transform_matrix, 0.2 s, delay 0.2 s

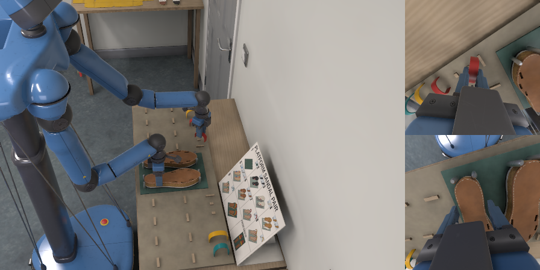R 409 -57 64, 0 0 -100, 5 100 0, 69. L 633 185 80, 1 0 -100, -69 -72 0, 19. Base. Camera 378 -1263 1526, 13 70 -70, 99 -14 4
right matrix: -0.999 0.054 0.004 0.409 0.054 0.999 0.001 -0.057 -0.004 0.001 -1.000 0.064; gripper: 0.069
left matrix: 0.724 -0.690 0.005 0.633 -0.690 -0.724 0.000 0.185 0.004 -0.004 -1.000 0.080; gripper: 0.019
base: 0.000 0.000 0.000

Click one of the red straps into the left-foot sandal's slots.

right matrix: -0.988 0.156 0.004 0.416 0.156 0.988 0.000 -0.068 -0.004 0.000 -1.000 0.096; gripper: 0.040
left matrix: 0.309 -0.951 -0.004 0.580 -0.951 -0.309 -0.002 0.137 0.000 0.004 -1.000 0.101; gripper: 0.000
